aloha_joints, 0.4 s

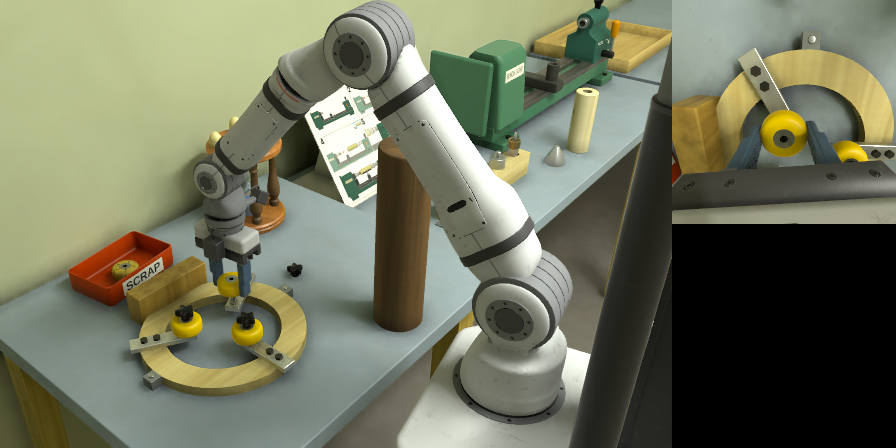R joints 2 32 107 0 41 -86, 576 -17 74, 0 0 -100, -100 9 0, 51. Torso joints 582. Base. Camera -84 821 837, 40 -75 -52, -88 -47 0
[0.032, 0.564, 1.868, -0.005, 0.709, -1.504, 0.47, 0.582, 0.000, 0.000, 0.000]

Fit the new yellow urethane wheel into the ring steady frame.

[0.032, 0.571, 1.869, -0.005, 0.701, -1.504, 0.38, 0.582, 0.000, 0.000, 0.000]
